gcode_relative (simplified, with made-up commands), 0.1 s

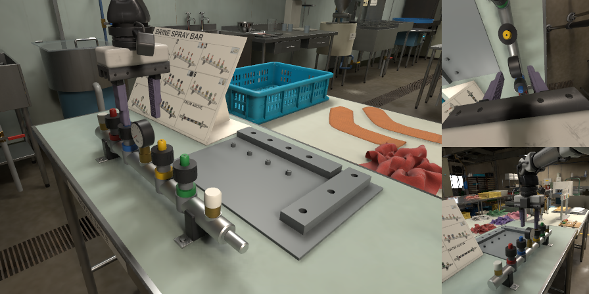R 568 102 161, -1 0 -100, -99 17 1, 51. Base. Camera 262 -335 351, 70 56 -45, 63 -78 1

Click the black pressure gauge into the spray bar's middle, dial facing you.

G91 G1 X-7.1 Y-2.0 Z17.0
